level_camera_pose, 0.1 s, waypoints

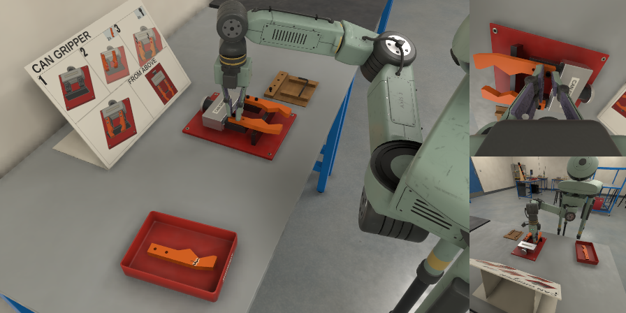R -12 630 797, 0 100 0, -98 0 21, 14. Base. Camera 712, -1 71 70, 100 2 0
R497658449500600500402500521014 B500500500

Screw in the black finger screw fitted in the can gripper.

R496657449500600500415500448014
